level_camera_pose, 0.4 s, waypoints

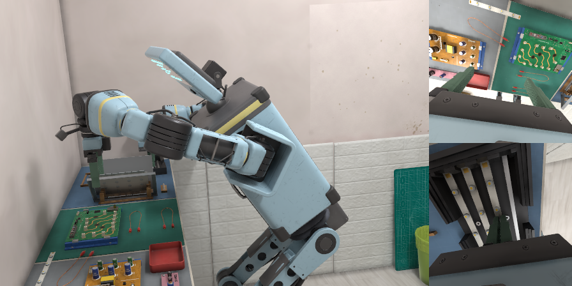R -334 609 2107, -1 100 1, 98 0 18, 3. L -355 389 1251, 0 100 0, -15 0 99, 110. Base. Camera 1411, -1 24 97, 100 6 0
R417652777499600501598500518003 L411597563500600500485500599110 B500500500

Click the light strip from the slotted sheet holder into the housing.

R416646777500600500598500518007
